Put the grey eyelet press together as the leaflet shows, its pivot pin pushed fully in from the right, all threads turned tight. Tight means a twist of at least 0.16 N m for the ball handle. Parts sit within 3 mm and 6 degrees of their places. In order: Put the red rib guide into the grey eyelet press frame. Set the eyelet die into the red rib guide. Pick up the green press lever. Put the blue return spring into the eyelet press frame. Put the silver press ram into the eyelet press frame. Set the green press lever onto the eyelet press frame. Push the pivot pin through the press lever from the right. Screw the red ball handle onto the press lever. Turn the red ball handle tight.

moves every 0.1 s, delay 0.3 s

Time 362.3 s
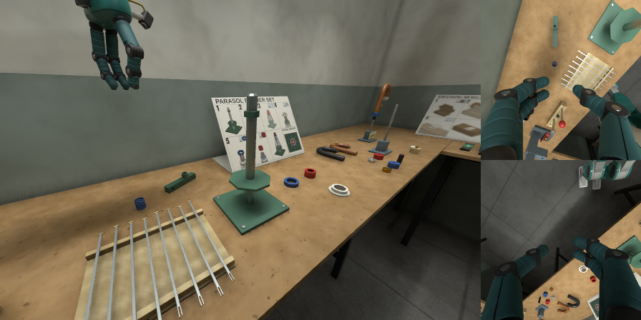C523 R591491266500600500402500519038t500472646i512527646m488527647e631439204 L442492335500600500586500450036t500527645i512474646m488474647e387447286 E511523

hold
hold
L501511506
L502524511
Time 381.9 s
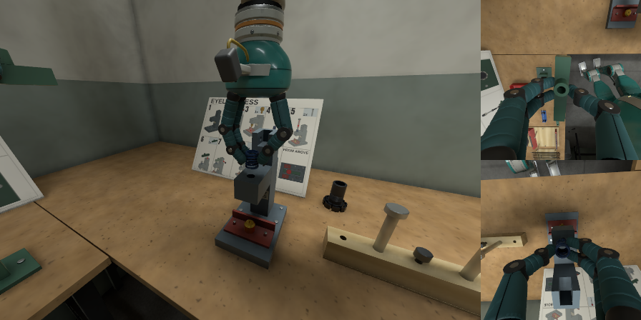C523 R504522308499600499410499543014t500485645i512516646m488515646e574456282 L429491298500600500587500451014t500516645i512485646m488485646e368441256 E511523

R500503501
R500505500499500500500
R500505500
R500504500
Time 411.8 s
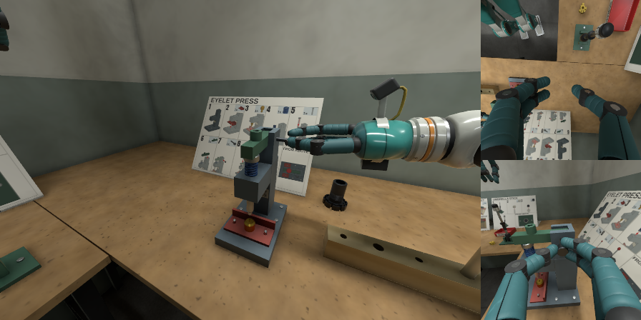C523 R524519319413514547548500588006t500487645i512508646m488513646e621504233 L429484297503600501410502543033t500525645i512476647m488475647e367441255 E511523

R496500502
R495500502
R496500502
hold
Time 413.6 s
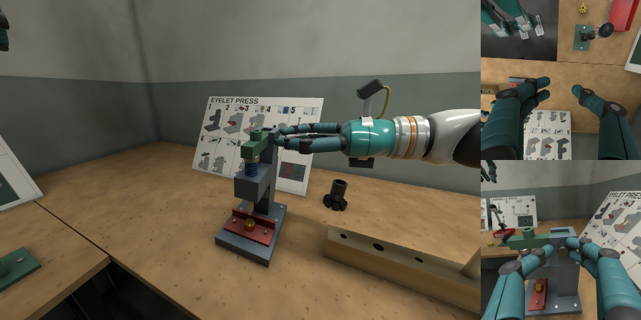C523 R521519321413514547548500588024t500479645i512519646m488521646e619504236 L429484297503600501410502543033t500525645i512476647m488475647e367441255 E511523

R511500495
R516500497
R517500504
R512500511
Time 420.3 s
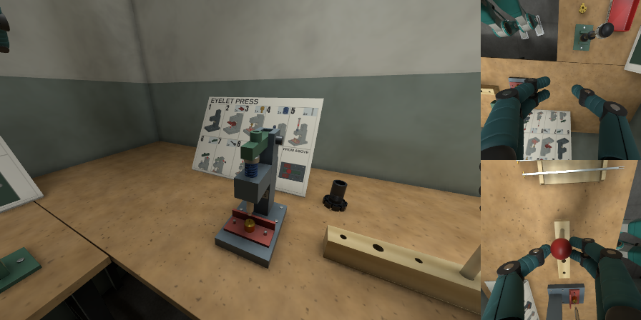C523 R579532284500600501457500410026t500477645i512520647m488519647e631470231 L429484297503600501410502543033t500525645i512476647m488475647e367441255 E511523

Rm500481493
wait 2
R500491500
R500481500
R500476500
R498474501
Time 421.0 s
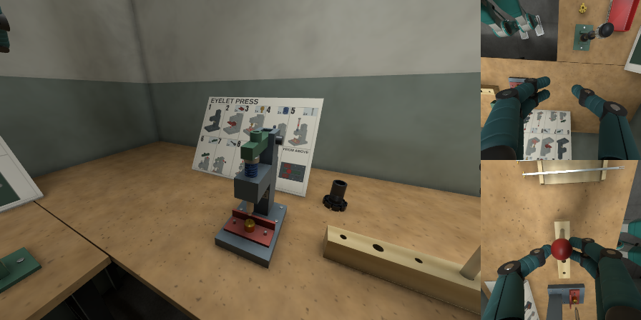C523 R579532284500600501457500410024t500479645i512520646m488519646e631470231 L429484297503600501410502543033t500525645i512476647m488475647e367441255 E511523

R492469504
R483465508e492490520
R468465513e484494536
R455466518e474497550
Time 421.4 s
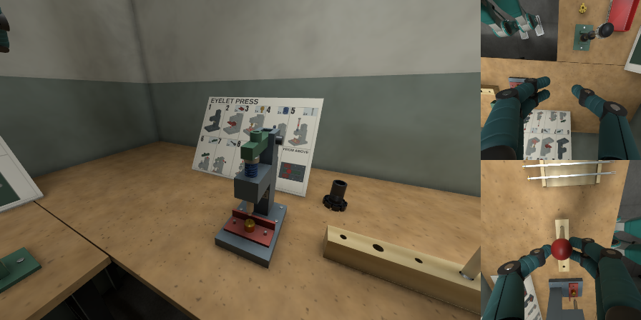C523 R578522284500600501457501410024t500479645i512520646m488519647e631467231 L429484297503600501410502543033t500525645i512476647m488475647e367441255 E511523

R449466520e467487552
R448466520e463477548
R448466520e460470542
R448468520e457467537
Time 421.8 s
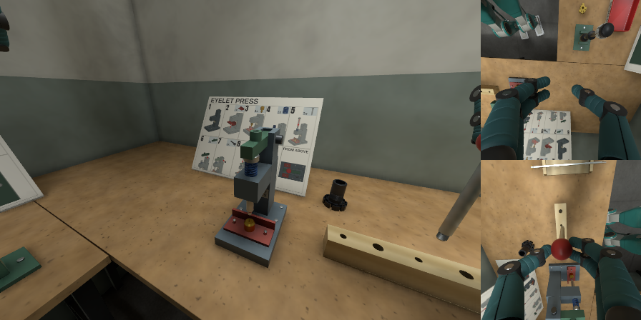C523 R565507290500600501457500410024t500479645i512520646m488519647e624463246 L429484297503600501410502543033t500525645i512476647m488475647e367441255 E511523

R448465521e454465532
R448467520e452467527
R448466520e451467521
R448466520501500500500e447471518
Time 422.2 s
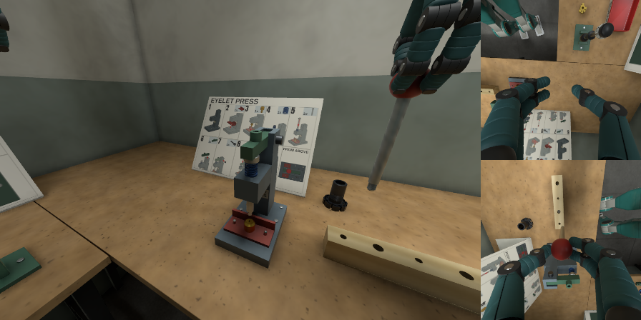C523 R543493298500600500457500410024t500479645i512520646m488519646e607452264 L429484297503600501410502543033t500525645i512476647m488475647e367441255 E511523

R449468520e445474514
R454472518e448472507
R467489513
R481504507
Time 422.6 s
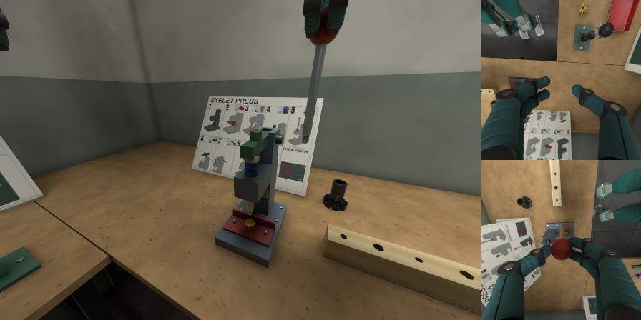C523 R520478307500600500456500410024t500479645i512520646m488519646e585438275 L429484297503600501410502543033t500525645i512476647m488475647e367441255 E511523

R494509503
R499503501
hold
hold
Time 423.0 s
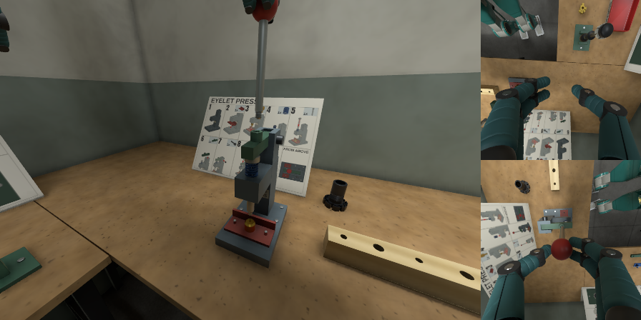C523 R505473313500600500457500410024t500479645i512520646m488519646e568432277 L429484297503600501410502543033t500525645i512476647m488475647e367441255 E511523

hold
hold
hold
hold
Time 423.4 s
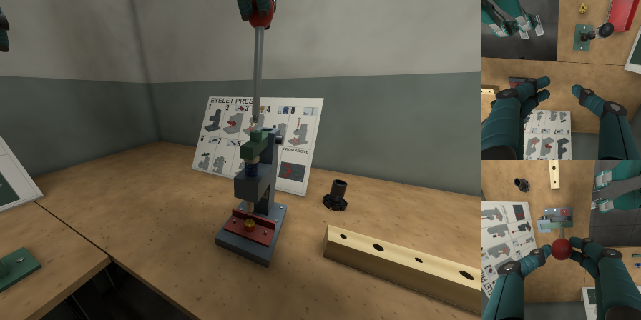C523 R505473313500600501457500410024t500479645i512520646m488519646e568432278 L429484297503600501410502543033t500525645i512476647m488475647e367441255 E511523

hold
R500501500
R501502500
R501503500
R501504501
R501504501
R501504500
R500503500
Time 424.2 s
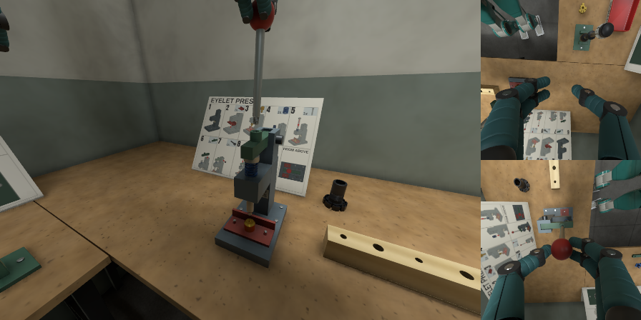C523 R505474313500600501457500410024t500479645i512520646m488519646e569433278 L429484297503600501410502543033t500525645i512476647m488475647e367441255 E511523

R500503500
R500503500
R500503500
R500502499
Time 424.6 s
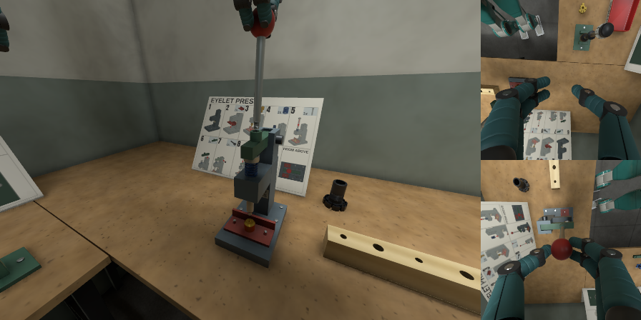C523 R505476313499600501457500410024t500479645i512520646m488519646e569434278 L429484297503600501410502543033t500525645i512476647m488475647e367441255 E511523

R499501498501500500500
R499501498502500499500
R499501498
R499502499
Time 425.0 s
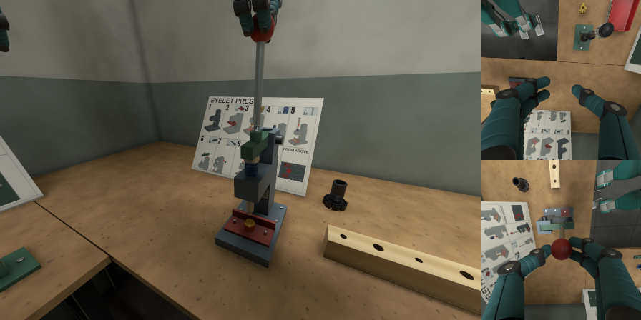C523 R505477313500600501457500410024t500479645i512520646m488519646e569434278 L429484297503600501410502543033t500525645i512476647m488475647e367441255 E511523

R499504500
R500504500
R501499500
hold
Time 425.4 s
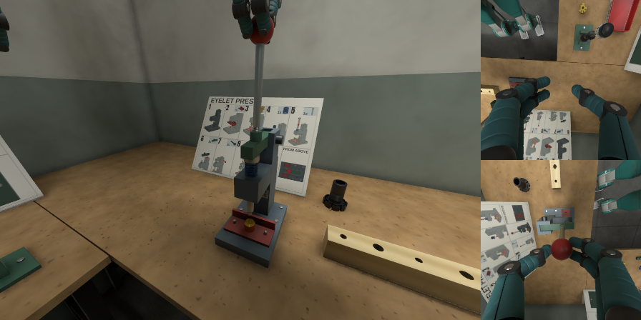C523 R505478313501600502457502410024t500479645i512520646m488519647e570434278 L429484297503600501410502543033t500525645i512476647m488475647e367441255 E511523

hold
hold
R500500500
hold
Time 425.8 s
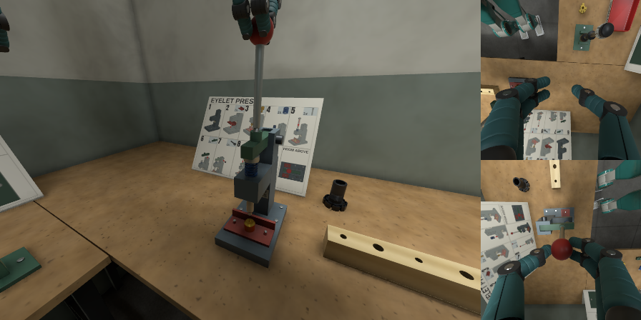C523 R505478313500600502457502410023t500479645i512520646m488519646e570435278 L429484297503600501410502543033t500525645i512476647m488475647e367441255 E511523

R500500500500507500500
R500500500501527500500
R500500500501545500500
R501500500500553500500e496489497
R501500500500555500500
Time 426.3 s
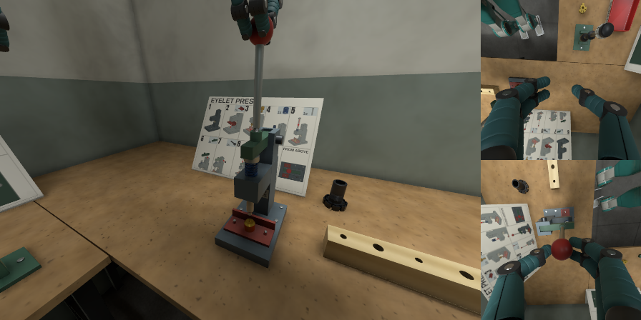C523 R505478313501600502448502414023t500479645i512520646m488519646e570434278 L429484297503600501410502543033t500525645i512476647m488475647e367441255 E511523

R501500500500555500500
R501500500500554500500e499491496
R501500500501555500500
R501500500501555500500
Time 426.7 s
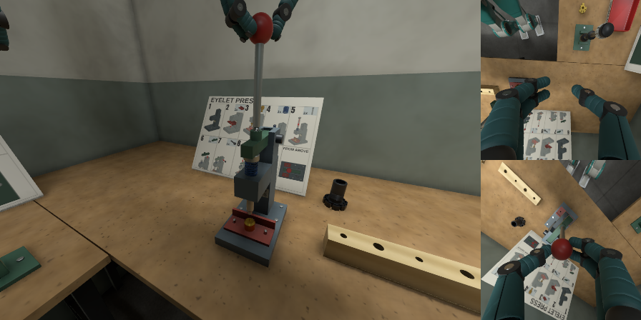C523 R505478313502600501401502485023t500479645i512520646m488519646e569430277 L429484297503600501410502543033t500525645i512476647m488475647e367441255 E511523

R500500500500554500500e498492496
R500500501500554500500
R500500500501555500500e498488494
R501500500501555500500
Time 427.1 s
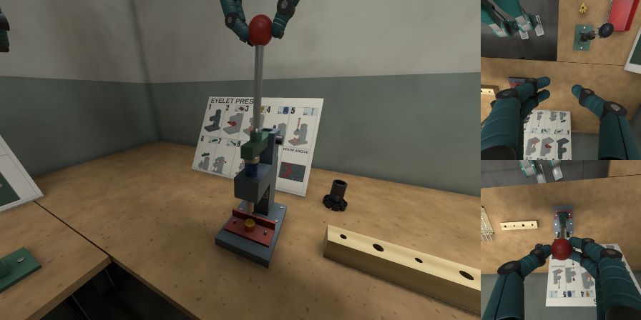C523 R505479312502600499415502553023t500479645i512520646m488519646e568428276 L429484297503600501410502543033t500525645i512476647m488475647e367441255 E511523

R501500500500555500500
R501500500500555500500e500490494
R500500500501555500500
R500500500501555500500e499487492
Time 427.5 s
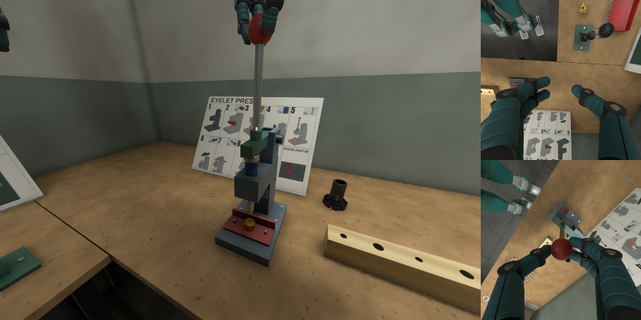C523 R505478312501600498480502598023t500479645i512520646m488519647e567423274 L429484297503600501410502543033t500525645i512476647m488475647e367441255 E511523

R500500500500554500500
R500500501500554500500e496486491
R500500501501555500500
R500500501501554500500t500515495i500488496m500487496
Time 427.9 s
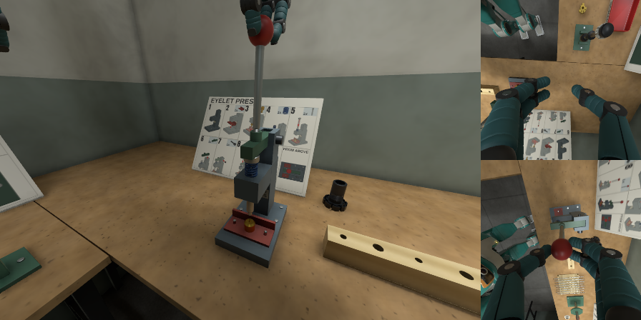C523 R505479312499600498558502582023t500479645i512520646m488519647e567419271 L429484297503600501410502543033t500525645i512476647m488475647e367441255 E511523

R501500501501554500500t500504499i500497499m500497499e493487492
R501500501500548500500t500499500i500501500m500501500
R500501500500528500500t500498500i500502500m500503500
R500501500t500498500i500503500m500503500
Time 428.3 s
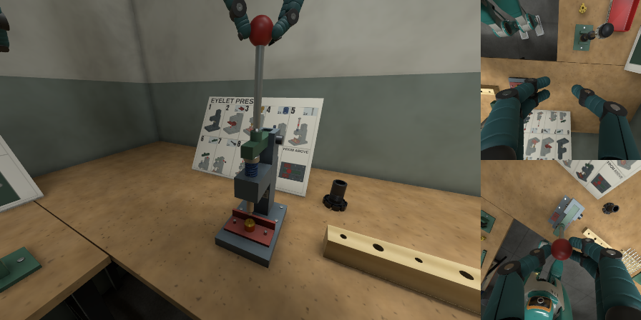C523 R505479312497600499599503514024t500478645i512520646m488519647e565413267 L429484297503600501410502543033t500525645i512476647m488475647e367441255 E511523

Rt500496500i500506500m500507500
Rt500494500i500506500
R500499500500496499500t500496500
R500499500500476499500t500499500e501504503
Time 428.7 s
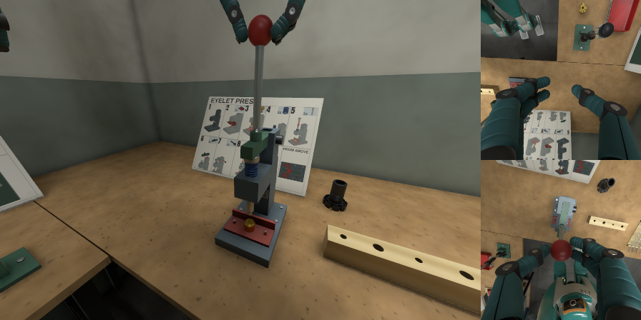C523 R505479312497600500598503480030t500475645i512522646m488522647e563410265 L429484297503600501410502543033t500525645i512476647m488475647e367441255 E511523

R500500499499454500500
R500500499499444500500e506513509
R500500500499442500500
R500499499500441500500
